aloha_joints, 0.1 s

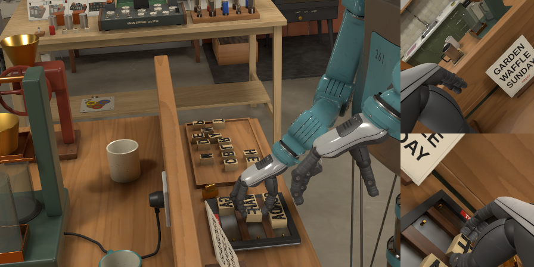R joints 15 7 -51 100 -24 -81 61, 415 -40 42, 10 -2 -99, 98 -16 11, 31, tips 15 24 124, 21 70 125, 4 70 125. L joints 52 84 -43 126 74 -65 28, 416 341 312, 0 0 -100, -97 26 0, 96, tips 15 12 123, 21 -106 124, 4 -106 125. Torso joints 445. Base. Camera 834 1122 853, -23 -87 -44, -96 28 -5
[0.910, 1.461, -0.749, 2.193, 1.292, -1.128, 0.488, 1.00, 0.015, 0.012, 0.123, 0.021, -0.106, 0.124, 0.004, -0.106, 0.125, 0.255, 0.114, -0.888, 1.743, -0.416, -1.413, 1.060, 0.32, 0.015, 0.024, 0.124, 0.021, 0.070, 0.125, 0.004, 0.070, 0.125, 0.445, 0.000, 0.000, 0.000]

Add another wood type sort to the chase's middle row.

[0.910, 1.462, -0.748, 2.194, 1.293, -1.127, 0.488, 1.00, 0.015, 0.012, 0.123, 0.021, -0.106, 0.124, 0.004, -0.106, 0.125, 0.289, 0.109, -0.860, 1.718, -0.311, -1.445, 1.024, 0.17, 0.017, 0.039, 0.121, 0.020, 0.060, 0.123, 0.004, 0.063, 0.123, 0.445, 0.000, 0.000, 0.000]
